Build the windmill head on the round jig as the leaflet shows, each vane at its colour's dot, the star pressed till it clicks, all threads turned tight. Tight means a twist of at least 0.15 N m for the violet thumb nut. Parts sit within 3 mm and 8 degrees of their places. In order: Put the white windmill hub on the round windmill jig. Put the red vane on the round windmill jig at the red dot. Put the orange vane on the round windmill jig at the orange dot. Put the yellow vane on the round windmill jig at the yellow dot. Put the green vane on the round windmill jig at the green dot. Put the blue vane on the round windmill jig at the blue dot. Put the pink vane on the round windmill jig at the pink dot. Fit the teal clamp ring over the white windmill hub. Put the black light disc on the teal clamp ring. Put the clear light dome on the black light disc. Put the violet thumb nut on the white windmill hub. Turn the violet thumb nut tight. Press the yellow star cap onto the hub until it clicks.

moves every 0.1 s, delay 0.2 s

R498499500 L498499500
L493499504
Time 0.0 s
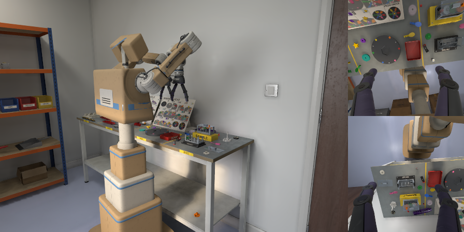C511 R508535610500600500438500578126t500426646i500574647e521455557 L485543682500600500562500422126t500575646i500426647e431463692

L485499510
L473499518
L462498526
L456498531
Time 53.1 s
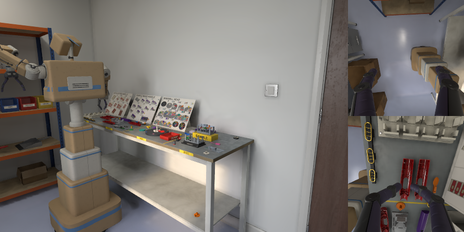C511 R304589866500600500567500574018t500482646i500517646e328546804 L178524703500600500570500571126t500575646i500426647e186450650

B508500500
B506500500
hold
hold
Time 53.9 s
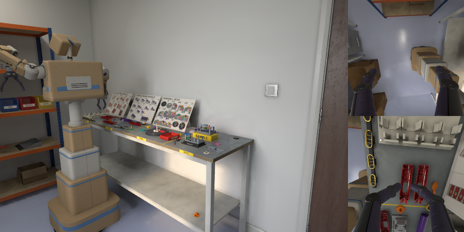C511 R300589869500600500567500574018t500482646i500517646e324546807 L175524707500600500570500571126t500575646i500426647e182450654

R537501513495498504500
R548502516494497505500
R554502518495497504500
R554502517497497502500
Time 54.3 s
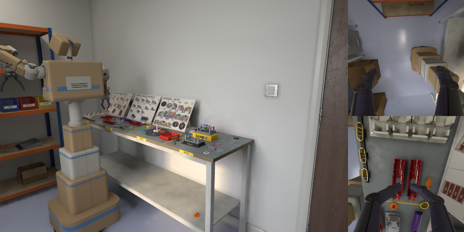C511 R312590873496600496566506575018t500482646i500517646e328545809 L175524707500600500570500571126t500575646i500426647e182450654

R549503514499498501500
R537509508
R524515502501499500500
R512522499501499499500
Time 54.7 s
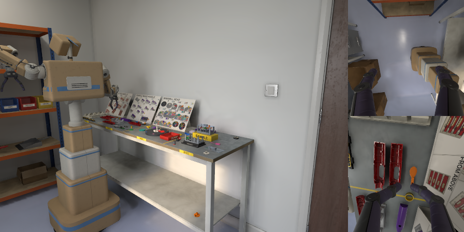C511 R333592880493599491563512577018t500482646i500517646e336540816 L175524707500600500570500571126t500575646i500426647e183450654

R504524497
R501521496
R500514497
R500506499
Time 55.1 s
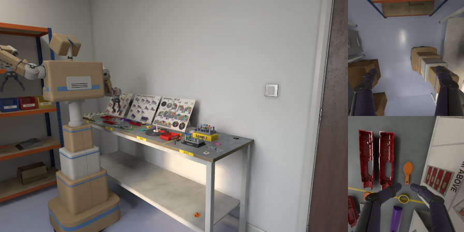C511 R337602879493599491562511577018t500482646i500517646e340540816 L175524707500600500570500571126t500575646i500426647e182450654

hold
hold
R500498498
hold
hold
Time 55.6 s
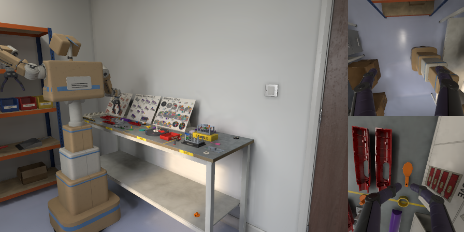C511 R337605879494599492562510577018t500482646i500517646e340541816 L175524707500600500570500571126t500575646i500426647e182450654

hold
R500500499
R499502499500501500500
R499503499
R499504499500501500500
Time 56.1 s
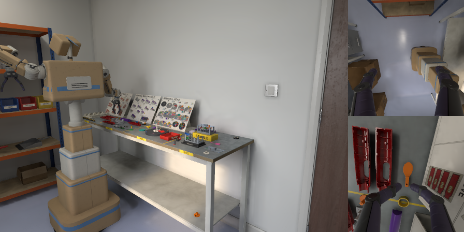C511 R337605879494599492562510577018t500482646i500517646e340541816 L175524707500600500570500571126t500575646i500426647e182450654

R500504499500501500500
R500504499
R500504499501501500500
R500504498
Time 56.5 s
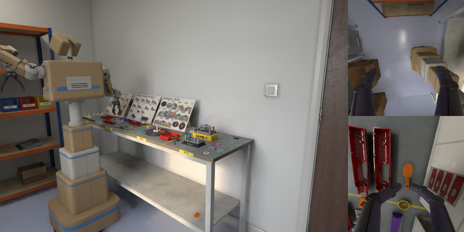C511 R336607879494599491564511576018t500482646i500517646e340540817 L175524707500600500570500571126t500575646i500426647e182450654

R500504498
R500504499
R500504499
R500504498
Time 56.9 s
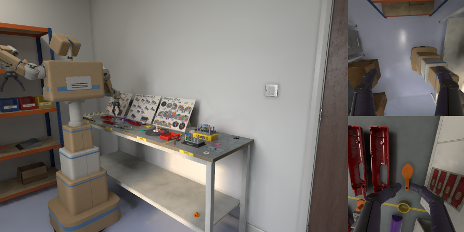C511 R336610879493599492564510576018t500482646i500517646e340540817 L175524707500600500570500571126t500575646i500426647e182450654

R500504498
R500504498
R500504499
R500504499
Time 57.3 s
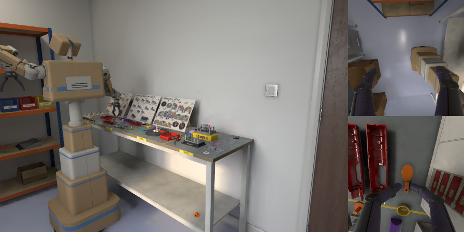C511 R336612879493599492564510576018t500482646i500517646e340540817 L175524707500600500570500571126t500575646i500426647e182450654

R501503499
R501502499
hold
hold
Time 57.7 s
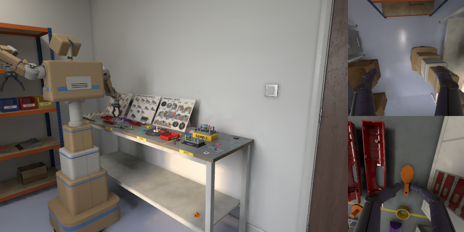C511 R336615879494599492564510576018t500482646i500517646e340539818 L175524707500600500570500571126t500575646i500426647e182450654

R500498498t500504500i500496500
hold
Rt500504500i500496500
Rt500504500i500496500
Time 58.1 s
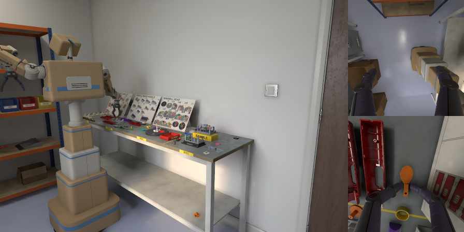C511 R336615879494599492564510576015t500484646i500516646e340539818 L175524707500600500570500571126t500575646i500426647e182450654

Rt500504500i500496500
Rt500504500i500496500
Rt500501499i500498499
Rt500505497i500492496
Rt500509495i500486493
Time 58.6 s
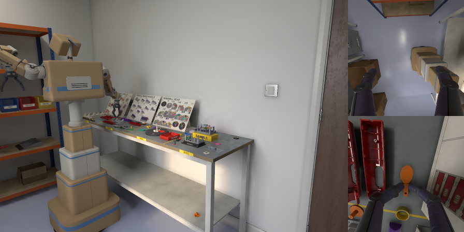C511 R336615879493599492564510576008t500488646i500512647e340539818 L175524707500600500570500571126t500575646i500426647e183450654

Rt500510496i500485493
hold
hold
R500496499
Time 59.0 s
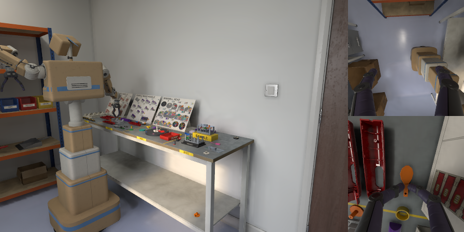C511 R336615879493599492564510576005t500489645i500511646e340539818 L175524707500600500570500571126t500575646i500426647e182450654

R500492499
R501485499
R502477500
R502467500505500501500
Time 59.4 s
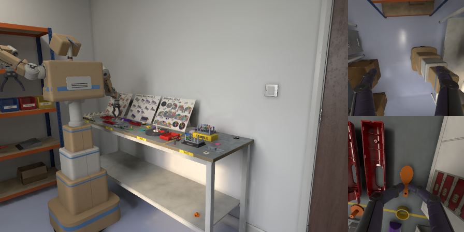C511 R336615880494599492564510576005t500489645i500511646e340539818 L175524707500600500570500571126t500575646i500426647e183450654

R502458500511501501500
R502453498511501500500
R501451498509500500500
R499455497509500499500
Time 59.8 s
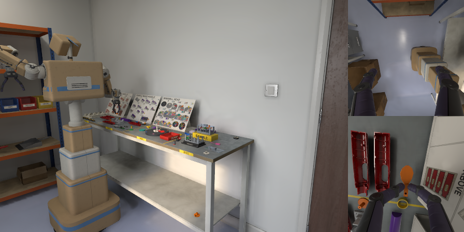C511 R337602880493600500565505576005t500489645i500511646e339544812 L175524707500600500570500571126t500575646i500426647e183450654

R498461496511501497500
R498471495510501496500
R498482496508500496500
R499491497
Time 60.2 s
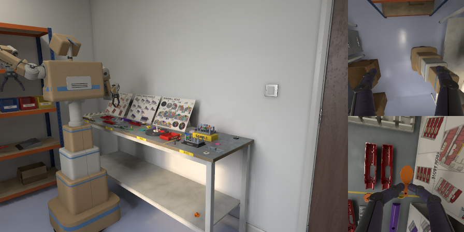C511 R337584880495599515565492575005t500489645i500511646e338549807 L175524707500600500570500571126t500575646i500426647e182450654

hold
hold
hold
hold
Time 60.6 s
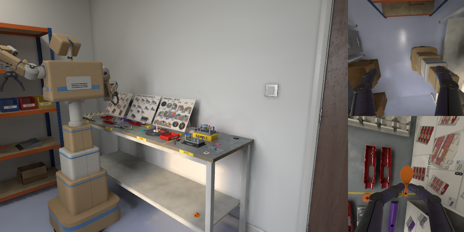C511 R336579879499598522565484574005t500489645i500511646e339550804 L175524707500600500570500571126t500575646i500426647e182450654

hold
B492500494
B479500483
B464500471
B452500462
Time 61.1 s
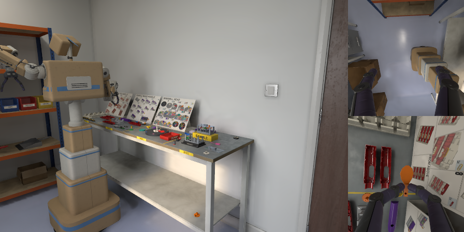C511 R337580879499598522565484574005t500489645i500511646e340550804 L175525707500600500571500571126t500575646i500426647e183450654

B443501455
B439501452
B439501451
B444501454
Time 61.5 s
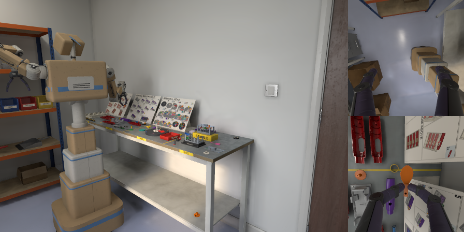C511 R368579860501598522572484567005t500489645i500511646e362551785 L189524705500600500577500563126t500575646i500426647e190450652

B452501461
B464500472
B479500484
B489499491
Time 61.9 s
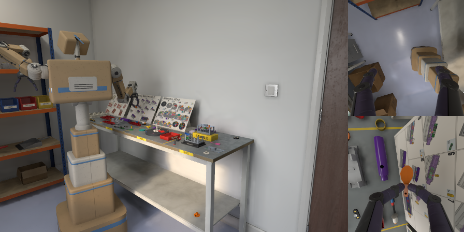C511 R402579833504598522580484557005t500489645i500511646e386550760 L205524703500600500585500553126t500575646i500426647e199450650

B486496488
B473493478
B460490467
B449487459
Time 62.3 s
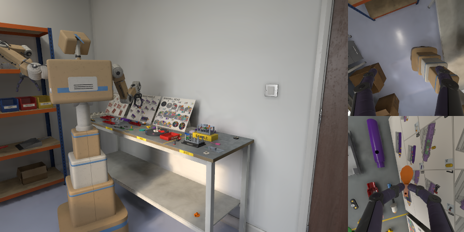C511 R410579825505598521582484555005t500489645i500511646e395550751 L208525702500600500587500550126t500575646i500426647e203450650

B442485453
B441485451
B443486453
B448487458
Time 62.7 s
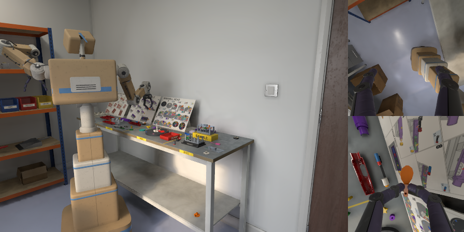C511 R443579797507598521588484544005t500489645i500511646e416551728 L228524699500600500592500539126t500575646i500426647e215450647

B459489466
B473493478
B487497489
hold
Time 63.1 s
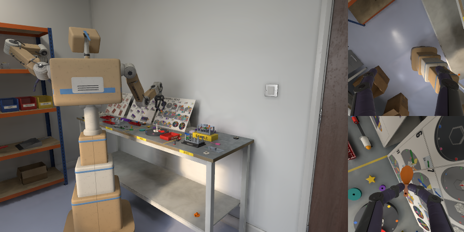C511 R472579767509598520593484534005t500489645i500511646e437550701 L247524695500600500596500528126t500575646i500426647e227450646

hold
hold
hold
hold
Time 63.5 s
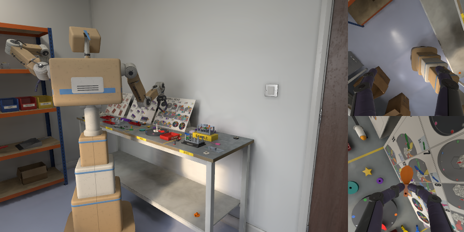C511 R475579763510598519593484532005t500489645i500511646e440550697 L249525696500600500597500526126t500575646i500426647e229450646

hold
hold
hold
hold
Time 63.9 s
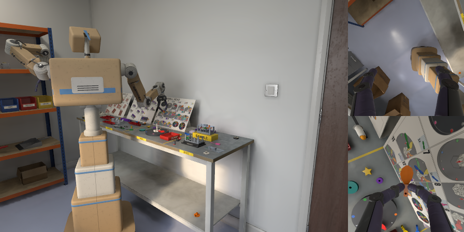C511 R475579762510598520593484532005t500489645i500511646e440550697 L249524695500600500597500526126t500575646i500426647e229450645

hold
R500500492506505498500
R499503484512512498500
R498505471510522502500
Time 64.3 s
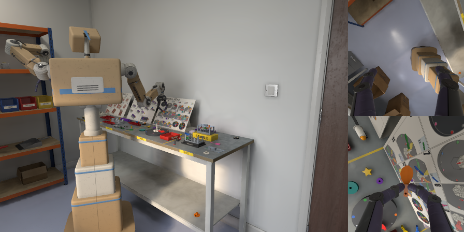C511 R475579763510598519593484532005t500489645i500511646e440550697 L249524695500600500597500526126t500575646i500426647e229450645

R498507461506532507500
R499511452504541511500
R499513446504547512500
R499513443504550512500
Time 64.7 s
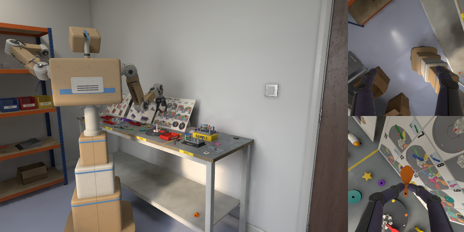C511 R475581753515595528599484501005t500489645i500511646e436557684 L249524695500600500596500526126t500575646i500426647e229450645

R498513442503550511500
R498513444502548511500
R499513450501543510500e494500463
R499514460499536509500e494500474
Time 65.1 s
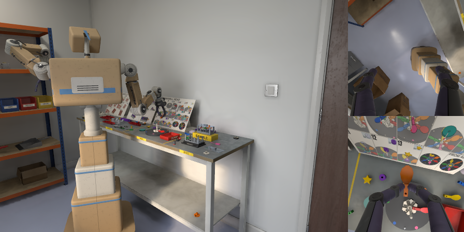C511 R474587730517596523578502437005t500489645i500511646e434562664 L249524695500600500596500526126t500575646i500426647e229450646

R500516472496526508500e497499487
R501520485493514508500
R502523494492506508500
R502523499491501509500
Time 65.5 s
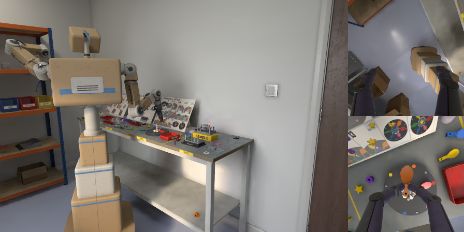C511 R473593713514598515536509407005t500489645i500511646e431562653 L249524695500600500596500526126t500575646i500426647e229450646

R501521500491500509500
R501516500494500506500
R501510499
hold
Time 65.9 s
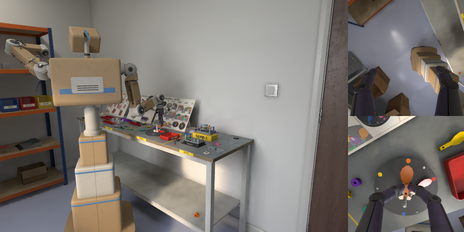C511 R473602712504600504530502405005t500489645i500511646e432562659 L249524695500600500597500526126t500575646i500426647e229450646

R500500499
hold
hold
hold
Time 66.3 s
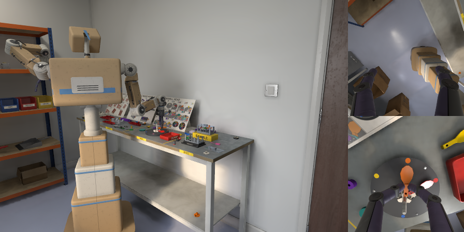C511 R473606711500600500530500405005t500489645i500511646e432562660 L249524695500600500596500526126t500575646i500426647e229450646

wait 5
R500500500
R501501500500499500500
R501501500
R501501500
R500502500
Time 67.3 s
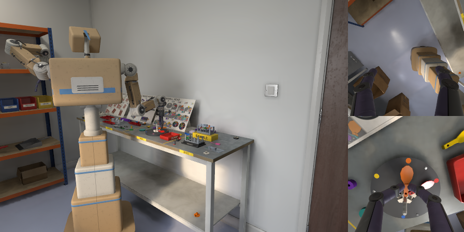C511 R473606712500600500530500405005t500489645i500511646e432562660 L249524695500600500597500526126t500575646i500426647e229450646

R500503499
R500504499
R501504499
R500504499t500510496i500487495
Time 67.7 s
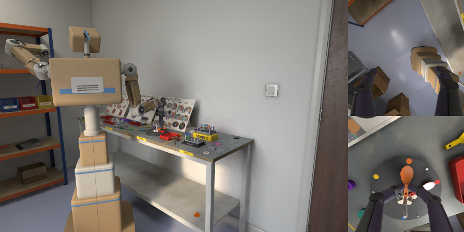C511 R473608712500600500531500405005t500489645i500511646e432562660 L249524695500600500597500526126t500575646i500426647e229450646

R500504499
R500503499
R501502499
R501501499
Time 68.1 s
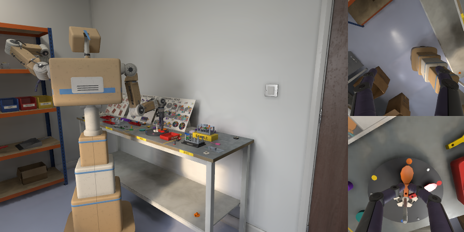C511 R473610712500600500531500405005t500490645i500511646e431562661 L249524695500600500597500526126t500575646i500426647e229450646

R501501499
R500501499
hold
Rt500508496i500485494
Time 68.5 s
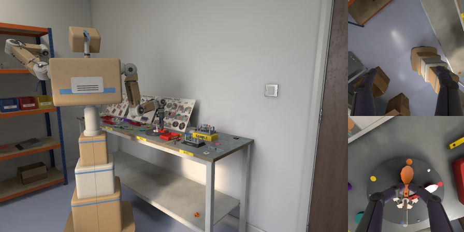C511 R473611712500600500531500405005t500490645i500512646e431562661 L249524695500600500597500526126t500575646i500426647e229450646

hold
hold
Rt500504498i500492497
Rt500500501i500500501
Rt500498500i500502500
Rt500496500i500504500
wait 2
Ri500503500
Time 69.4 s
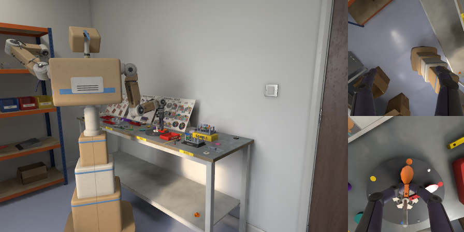C511 R473611712500600500531500405008t500488645i500513647e431562661 L249524695500600500597500526126t500575646i500426647e229450646

hold
R501498499i500503501
R501495499
R500488499501500499500t500499500i500501500
R500479499502500497500t500498501
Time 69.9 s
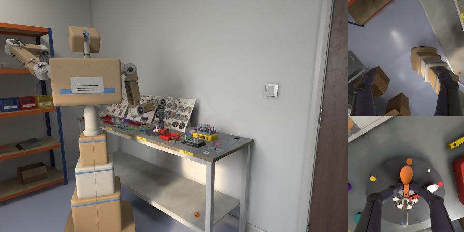C511 R473611712500600500531500405015t500486645i500517646e431562661 L249524695500600500597500526126t500575646i500426647e229450646

R500470498505500494500i500499500
R501464497509501491500
R507465496510506490500t500498500i500501500
R517472493508514492500i500501500
